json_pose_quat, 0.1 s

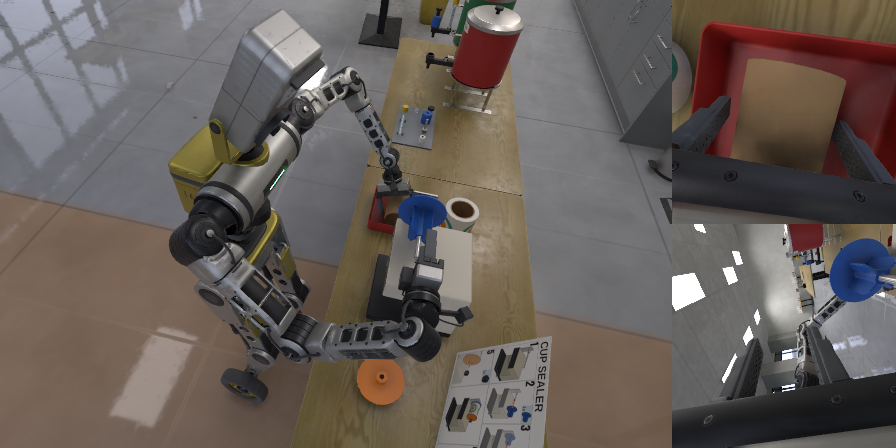R 480 -52 494, -14 99 0, 0 0 -100, 46. L 363 424 45, 37 -26 -89, -93 -13 -34, 104. Base. Camera 449 -582 1134, -19 61 -77, 93 36 5
{"right": {"position": [0.480, -0.052, 0.494], "rotation": [0.704, -0.707, -0.050, 0.050], "gripper": 0.046}, "left": {"position": [0.363, 0.424, 0.045], "rotation": [0.030, -0.718, 0.657, -0.229], "gripper": 0.104}, "base": [0.000, 0.000, 0.000]}

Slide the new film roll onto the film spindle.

{"right": {"position": [0.480, -0.052, 0.495]}, "left": {"position": [0.361, 0.425, 0.048]}}
